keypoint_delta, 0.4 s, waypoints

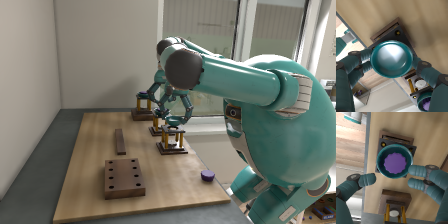R -9 261 1040, 0 100 0, -88 0 -48, 48, tips 0 -33 130, 12 32 131, -12 32 130. L 38 270 856, 0 100 0, -92 0 40, 64, tips 0 41 145, 12 -40 146, -12 -40 147. Base. Camera 407, 1 28 96, 100 -5 0

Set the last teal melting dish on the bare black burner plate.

R499500500506500502498501498t500501500i500500500m500499500 L494513498516501497490500508t500493500i500505499m500506500 B500500500
